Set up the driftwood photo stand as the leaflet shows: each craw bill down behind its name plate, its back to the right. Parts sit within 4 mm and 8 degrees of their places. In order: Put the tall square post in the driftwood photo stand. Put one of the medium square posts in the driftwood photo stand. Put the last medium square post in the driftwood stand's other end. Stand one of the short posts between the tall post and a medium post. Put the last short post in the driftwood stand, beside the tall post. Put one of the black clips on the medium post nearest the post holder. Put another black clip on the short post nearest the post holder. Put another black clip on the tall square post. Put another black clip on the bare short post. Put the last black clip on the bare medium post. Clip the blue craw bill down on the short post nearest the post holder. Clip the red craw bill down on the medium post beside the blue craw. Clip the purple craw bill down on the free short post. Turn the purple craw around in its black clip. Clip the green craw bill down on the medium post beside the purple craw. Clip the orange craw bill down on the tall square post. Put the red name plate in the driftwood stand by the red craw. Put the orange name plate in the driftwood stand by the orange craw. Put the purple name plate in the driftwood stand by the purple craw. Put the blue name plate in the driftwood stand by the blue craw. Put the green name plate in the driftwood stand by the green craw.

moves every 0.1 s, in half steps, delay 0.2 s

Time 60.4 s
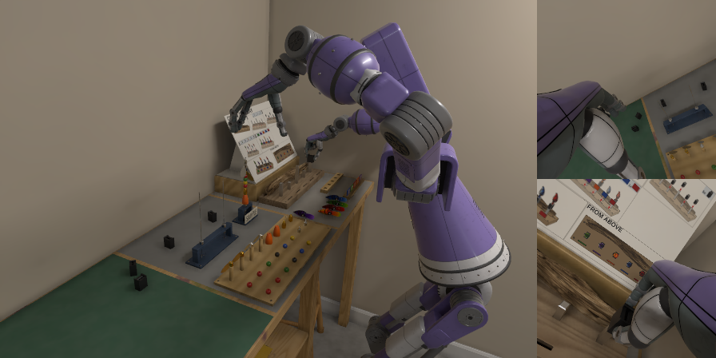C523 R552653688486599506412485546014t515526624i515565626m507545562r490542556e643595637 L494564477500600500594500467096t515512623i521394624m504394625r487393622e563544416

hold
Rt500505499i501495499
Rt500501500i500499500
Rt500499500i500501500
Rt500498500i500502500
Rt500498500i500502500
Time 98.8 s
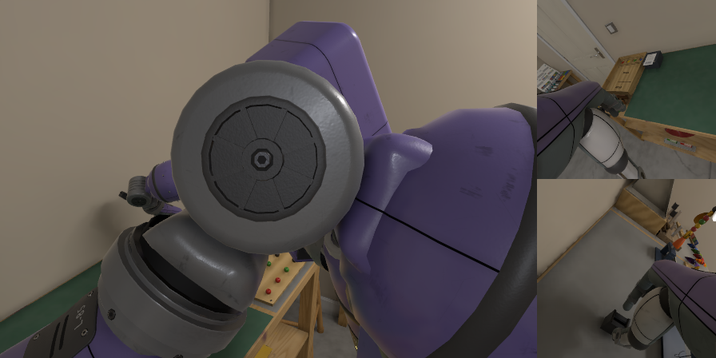C523 R421669526500600500556500583015t515525624i515566626m506543574r490540566e475595490 L472564283500600500595500530096t515512623i521394624m504394625r487393622e563544276

R500512500t500504500i501493500
Rt500504500i501493500
Rt500501500i500496499
Rt501506498i501493497m500500498r500500499
Rt501510497i501491496m500500497r500500497
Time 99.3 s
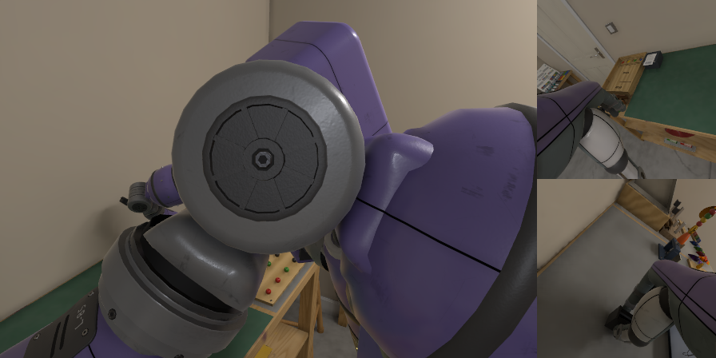C523 R420672526500600500556500583008t515528625i516559627m506543574r490540566e474596490 L472564283500600500595500530096t515512623i521394624m504394625r487393622e563544276

R500498500m500500497
R500484500t501510498i502491498m500500497r500500497
R500468500m500500497r500500497
R501452497500498500500i502490497m500500497r500500497
R502438487500494500500
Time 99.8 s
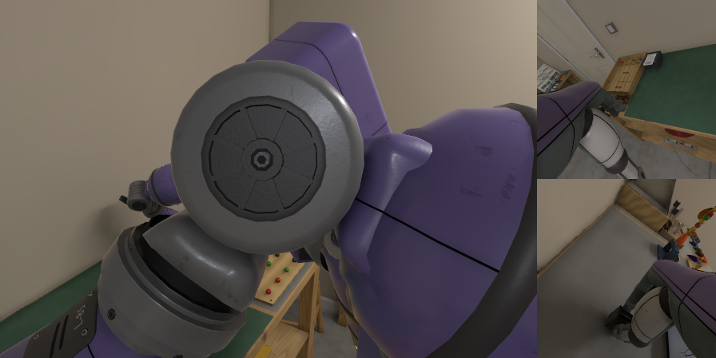C523 R420670526500600500556500583007t515529624i516559626m506544570r490540562e475595490 L472564283500600500595500530096t515512623i521394624m504394625r487393622e563544276

R509436457499484498500m500500497r500501497
R514440426498476497500
R518452408500472496500m500500497r500501497
R519458398500472496500
R519464398498472497500m500501497r500501498
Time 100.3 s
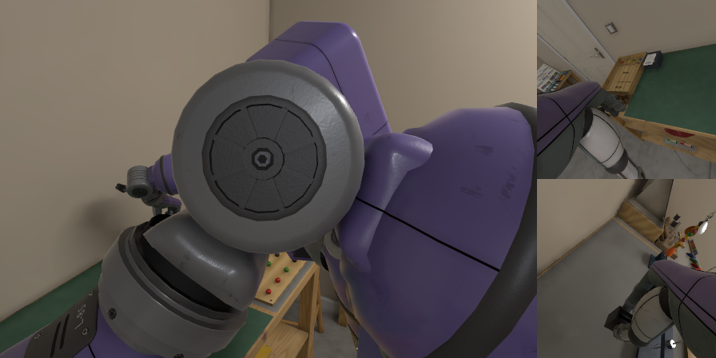C523 R423655516501600499545500589007t515529624i517558626m507544566r490541558e483592496 L472564283500600500595500530096t515512623i521394624m504394625r487393622e563544276

R520466397497470495500
R521470394499470494500
R519474398499472494500
R515476405497474495500e481476488 Le500500500
R515478412497476495500e480466486
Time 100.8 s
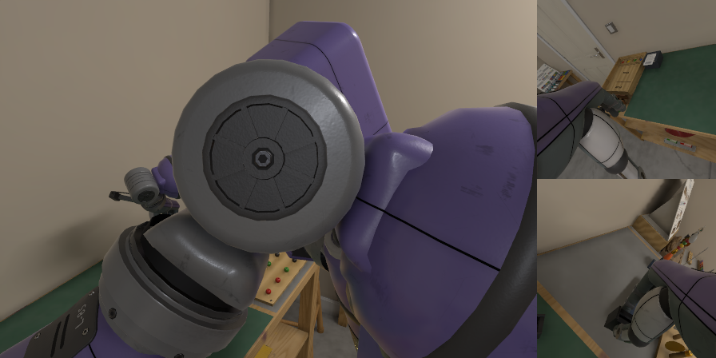C523 R428646490504600500521499598008t515529624i517558626m507545563r490543556e488592498 L472564283500600500595500530096t515512623i521394624m504394625r487393622e563544276

R517476411498476497500e474458483 Le502498499
R521478406499476494500e466460474
R520478400499474494500e461460470
R520476393499470494500
R520474393497470495500
